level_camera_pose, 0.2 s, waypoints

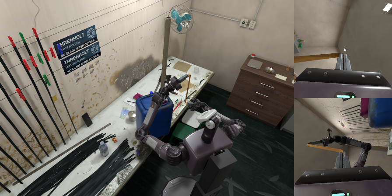R 371 1179 1165, -78 -52 -35, -48 85 -21, 2. L 305 854 1135, 80 -48 36, -43 -88 -19, 2. Base. Camera 1706, 1 69 72, 100 -1 0
R593795541422448465452585479002 L576713534580452536457412481002 B500500500

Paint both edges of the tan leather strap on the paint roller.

R593795541422448465452585479000 L576713534580452536457412480000
